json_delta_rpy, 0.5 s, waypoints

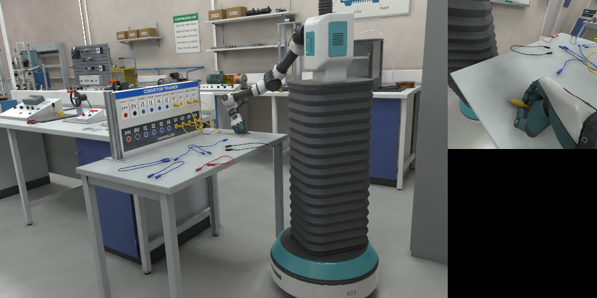R 263 -450 783, -44 21 -87, 43 90 0, 8, tips 18 31 107, 18 63 108, 7 44 74, -10 40 66, -21 39 59. Base. Camera 922 1669 1256, -23 -94 -25, -97 25 -6

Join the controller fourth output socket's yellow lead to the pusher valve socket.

{"arm": {"position": {"x": -3.2, "y": 1.4, "z": -9.9}, "rotation": {"roll": -0.1, "pitch": -0.1, "yaw": 0.1}, "thumb": {"thumb_x": -0.5, "thumb_y": -0.9, "thumb_z": 0.1}, "index": {"index_x": 0.0, "index_y": -0.3, "index_z": 0.0}, "middle": {"middle_x": 0.0, "middle_y": -0.3, "middle_z": -0.3}, "ring": {"ring_x": 0.0, "ring_y": -0.3, "ring_z": -0.7}, "little": {"little_x": 0.2, "little_y": 0.1, "little_z": -0.3}}, "base": {"forward": -0.1, "left": -0.1, "turn_left": 0.0}}
